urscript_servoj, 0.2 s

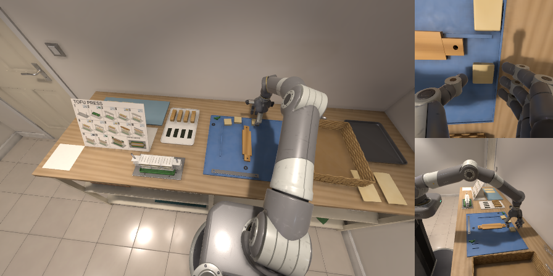R joints 10 65 16 60 -34 62 -13, 792 -31 67, 7 1 -100, 100 3 7, 63, tips 0 -45 176, 30 43 178, 0 42 178, -30 42 178. Torso joints 874. Base. Head 10 55. Camera 11 169 872, 57 10 -82, 17 -99 0
servoj([0.1803, 1.1419, 0.2717, 1.0398, -0.5903, 1.0846, -0.2235])
rq_move(149)
set_thumb([0.000, -0.045, 0.176])
set_index([0.030, 0.043, 0.178])
set_middle([0.000, 0.042, 0.178])
set_ring([-0.030, 0.042, 0.178])
set_torso([0.874])
set_base([0.000, 0.000, 0.0000])
set_head([0.1734, 0.9582])

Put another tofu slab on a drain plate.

servoj([0.1791, 1.1380, 0.2707, 1.0477, -0.5899, 1.0758, -0.2163])
rq_move(148)
set_middle([0.000, 0.043, 0.178])
set_ring([-0.030, 0.043, 0.178])
set_base([0.000, 0.000, 0.0002])
